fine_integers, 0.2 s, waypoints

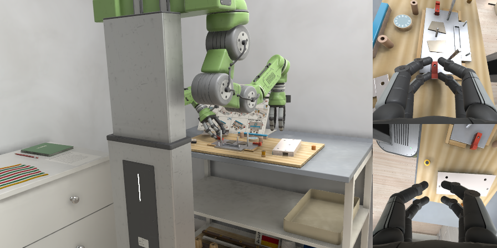R 442 -225 144, 0 0 -100, 97 25 0, 25, tips 18 -20 147, 18 20 146, -18 20 146, -18 -20 146. L 536 117 53, -6 -64 -76, -99 -3 10, 9, tips 18 13 146, 18 -13 147, -18 -13 147, -18 13 147. Base. Camera -973 -782 485, 79 58 -21, 58 -81 -5
44188,-22524,14399,-19266,-24790,32,2452,1843,-2016,14676,1842,2036,14627,-1842,2035,14628,-1842,-2039,14626,53644,11658,5334,18462,-17278,5689,925,1843,1261,14638,1842,-1264,14655,-1842,-1299,14656,-1842,1291,14656,0,0,0

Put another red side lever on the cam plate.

44194,-22524,14393,-19260,-24781,26,2493,1843,-2036,14681,1842,2070,14637,-1842,2069,14637,-1842,-2074,14635,53744,11666,5265,18475,-17395,5845,941,1843,1325,14702,1842,-1234,14721,-1842,-508,14363,-1842,499,14357,-11,2,-1
